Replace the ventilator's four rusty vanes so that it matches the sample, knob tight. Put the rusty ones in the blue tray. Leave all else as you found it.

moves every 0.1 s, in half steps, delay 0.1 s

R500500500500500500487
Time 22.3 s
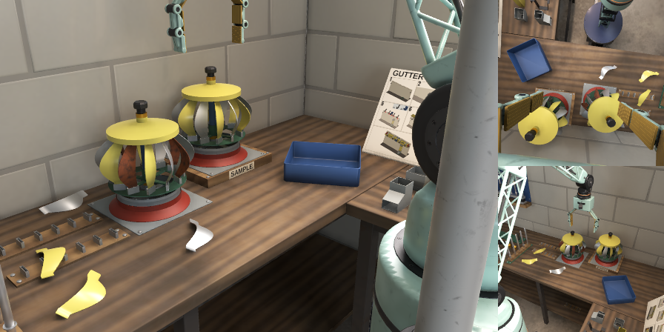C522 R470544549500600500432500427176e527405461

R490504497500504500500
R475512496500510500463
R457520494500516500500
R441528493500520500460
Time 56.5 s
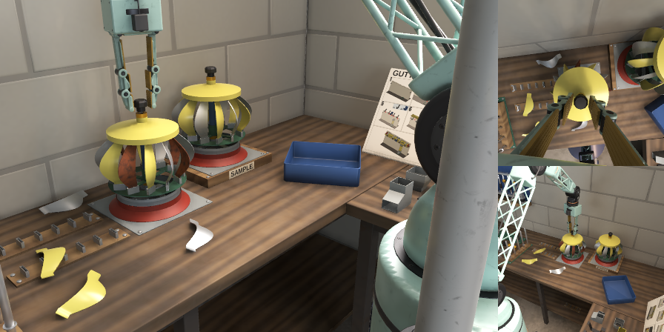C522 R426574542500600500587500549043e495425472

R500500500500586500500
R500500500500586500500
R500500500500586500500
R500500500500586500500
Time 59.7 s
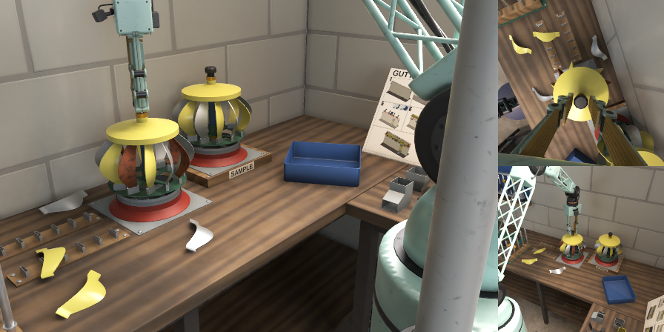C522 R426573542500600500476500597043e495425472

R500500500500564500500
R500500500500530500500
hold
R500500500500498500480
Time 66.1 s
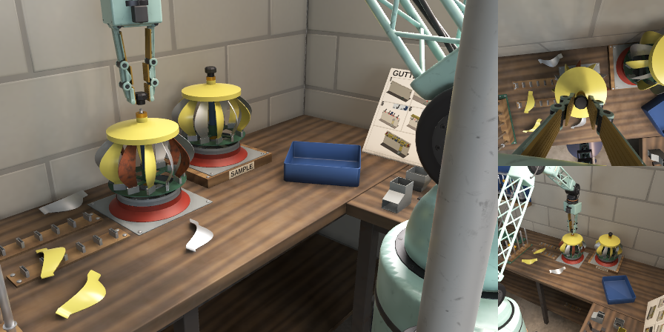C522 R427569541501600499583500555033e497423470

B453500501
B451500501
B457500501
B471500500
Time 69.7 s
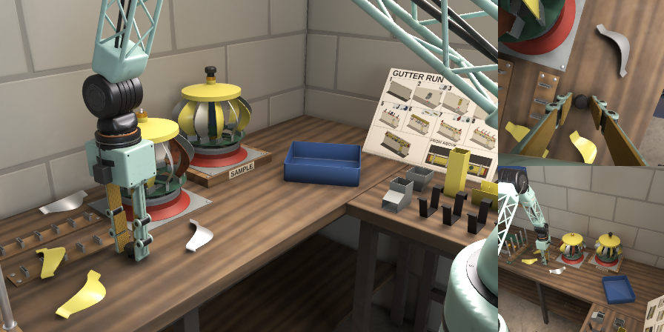C522 R429639479500600500583500445048e478451447

hold
R500480500
R500458503
R500428517500496500500
R499412533500492500500
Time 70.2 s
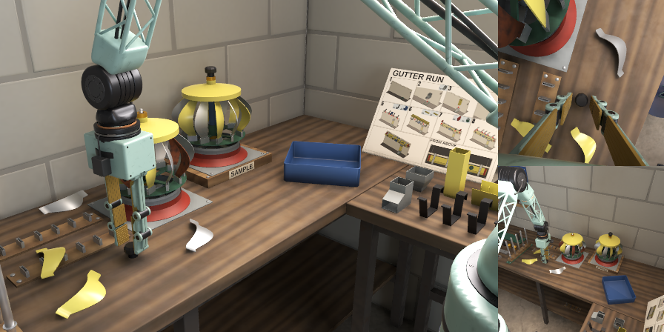C522 R429633479500600501583500445048e480448446

R496400547497490500500
R498398553499488498500
R499402557499488498500
R497398556500486500497
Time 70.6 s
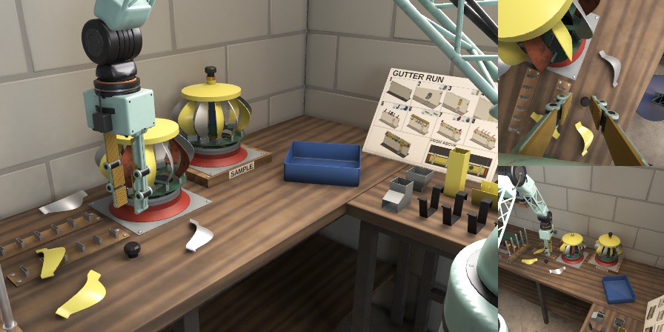C522 R428612489500600500588500452048e490438446

R496400561500486500500
R496404564499486498500
R497410568500484497500
R497416576502482499500
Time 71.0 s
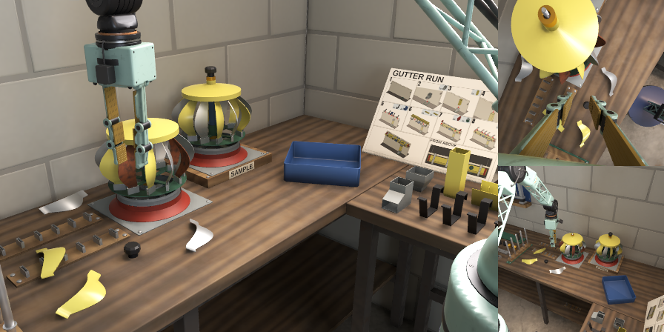C522 R428591502500600499592500461045e499431446

R494424582502480499500
R494434592500480500500
R494448599500478500497
R496458606502476499500
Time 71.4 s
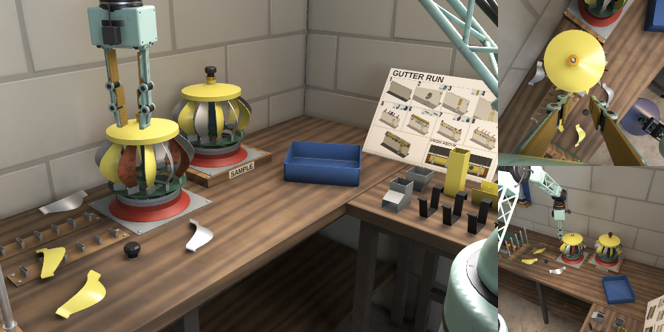C522 R427577517500600499596500473045e503430451

R494474607502476499500
R495492597503478500500
R497530568503484500500
R498560536503492500500
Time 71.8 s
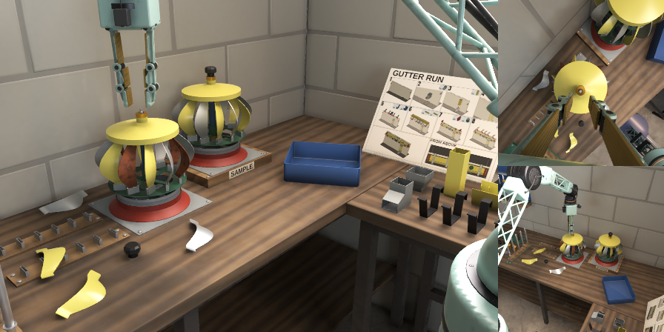C522 R426571540500600499600499491042e503438462

R496564515
R499546506
R500520500
hold
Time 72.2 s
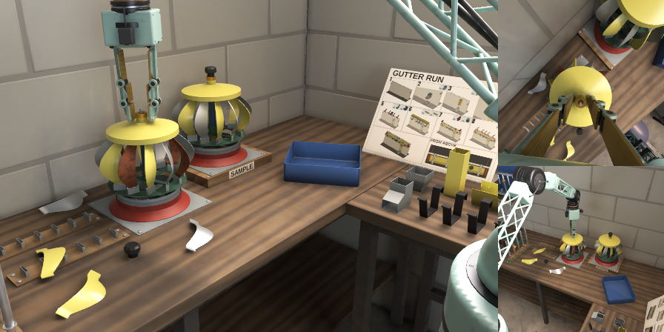C522 R426581542501600499600499493042e500445468

hold
hold
hold
R500500500500500500473
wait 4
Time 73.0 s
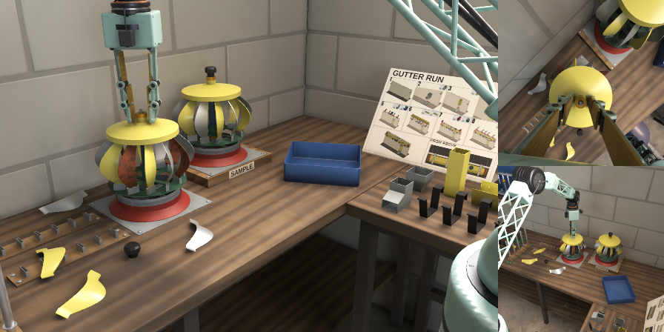C522 R426582542500600500600500493042e500445467

hold
hold
hold
hold
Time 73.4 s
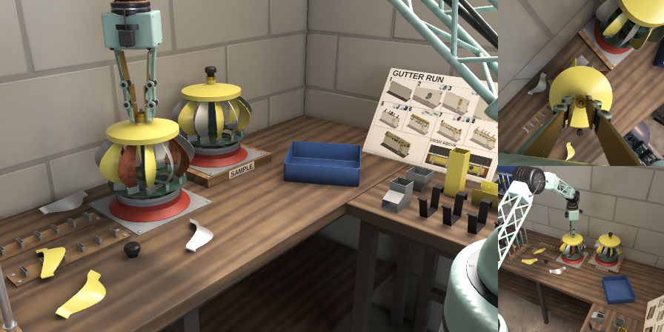C522 R426582542500600500600500493026e500445467

hold
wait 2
R500490500
R500474500
R500450500
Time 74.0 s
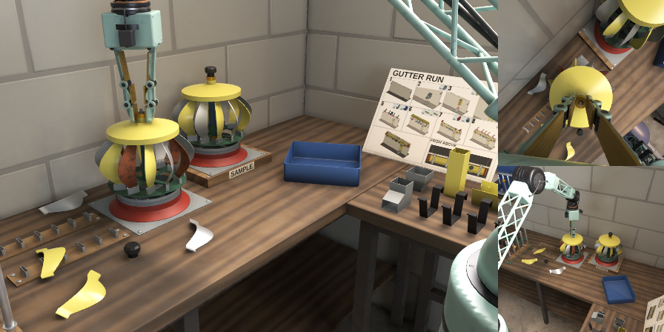C522 R426582542500600500600500493026e500445467

R502432499
R504424499
R512428499
R529442499
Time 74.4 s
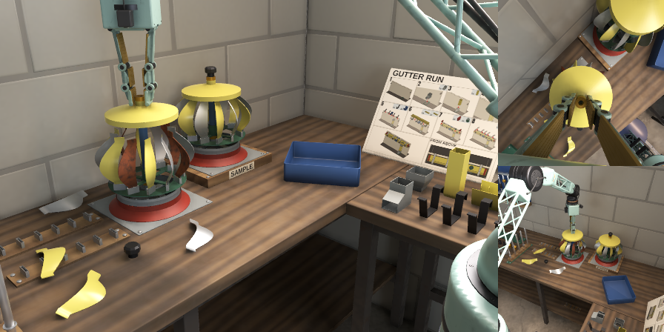C522 R426569542500600500600500493026e503440464

R551458496
R571476497
R583486496
R587500495
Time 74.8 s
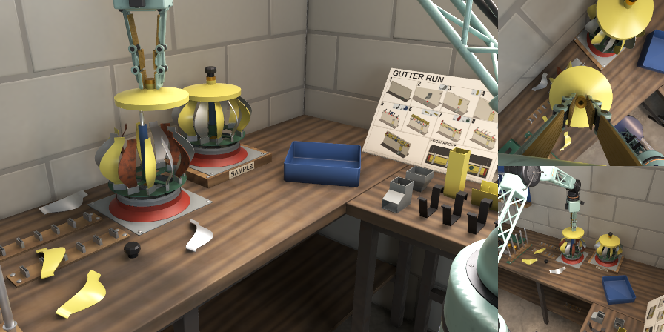C522 R436560542500600501600500493026e511432461

R589510494499500498500
R584520495
R581528494
R580538495
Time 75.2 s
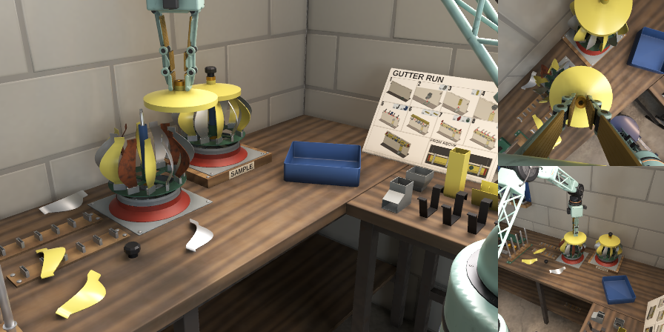C522 R454562540498600501600502493026e522423459

R578544496
R574546494
R571548494
R567554495
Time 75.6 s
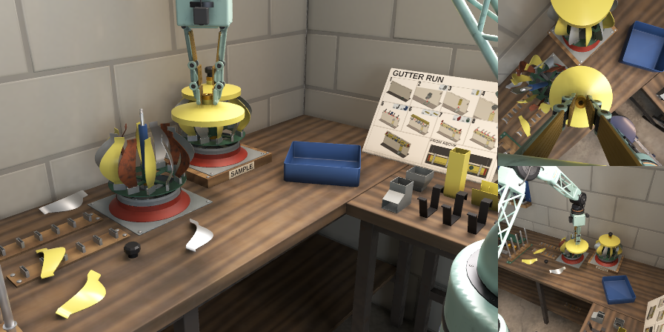C522 R470571539499600500600501493026e529420460

R561560496
R554568496
R547574497
R540578498
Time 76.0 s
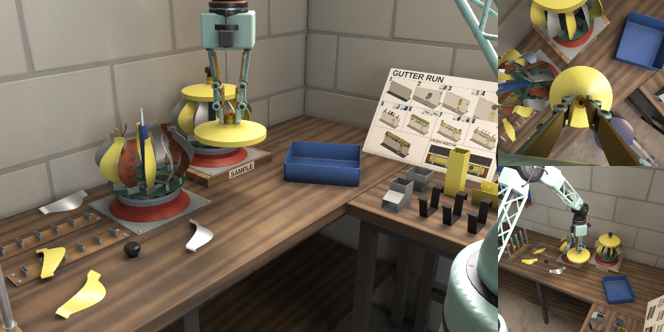C522 R483584538499600500600501493026e532422464

R533578499
R530582498
R530582498
R529584497
